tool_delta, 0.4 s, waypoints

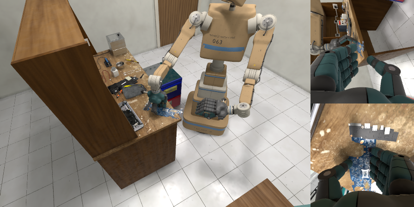R -48 926 790, 1 100 1, 34 -1 94, 57, tips 0 -45 180, 43 38 183, 14 38 183, -14 38 183, -43 38 183. L 258 896 718, -89 34 31, 32 94 -11, 28, tips 0 28 180, 43 -25 183, 14 -25 183, -14 -25 183, -43 -25 183. Camera 953, -5 74 67, 100 7 0

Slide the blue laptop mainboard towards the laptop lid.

R529503501500500513485t500515497i500494499m500494499r500494499l500494499 L500500500500500500501t500500500i500500500m500500500r500500500l500500500
